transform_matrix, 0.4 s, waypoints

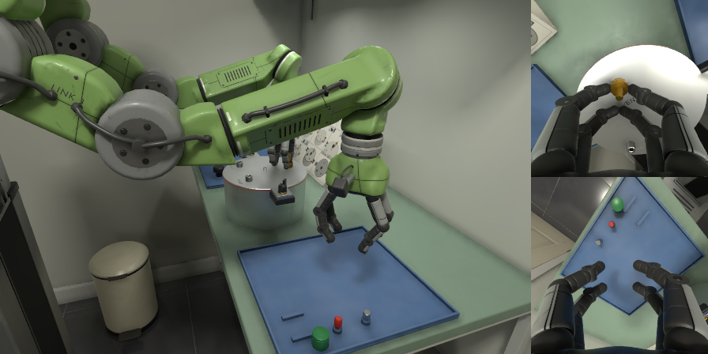R 470 -280 149, 0 1 -100, -56 83 1, 39, tips 18 -28 147, 18 27 147, -18 28 146, -18 -28 146. L 540 99 139, 0 0 -100, -66 -75 0, 22, tips 18 18 146, 18 -19 146, -18 -7 146, -18 7 146. Base. Camera 141 -639 465, 39 82 -41, 90 -43 -1
right matrix: -0.831 -0.556 0.001 0.470 -0.556 0.831 0.007 -0.280 -0.005 0.006 -1.000 0.149; gripper: 0.039; thumb: 0.018 -0.028 0.147; index: 0.018 0.027 0.147; middle: -0.018 0.028 0.146; ring: -0.018 -0.028 0.146
left matrix: 0.755 -0.656 -0.001 0.540 -0.656 -0.755 -0.001 0.099 0.000 0.001 -1.000 0.139; gripper: 0.022; thumb: 0.018 0.018 0.146; index: 0.018 -0.019 0.146; middle: -0.018 -0.007 0.146; ring: -0.018 0.007 0.146
base: 0.000 0.000 0.000

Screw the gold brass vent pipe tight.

right matrix: -0.826 -0.563 -0.002 0.470 -0.563 0.826 0.000 -0.279 0.002 0.001 -1.000 0.149; thumb: 0.018 -0.027 0.147; middle: -0.018 0.027 0.146; ring: -0.018 -0.027 0.146
left matrix: 0.993 -0.115 -0.002 0.537 -0.115 -0.993 0.000 0.089 -0.002 0.001 -1.000 0.144; gripper: 0.030; thumb: 0.018 0.022 0.147; index: 0.018 -0.023 0.146; middle: -0.018 -0.020 0.146; ring: -0.018 0.019 0.146
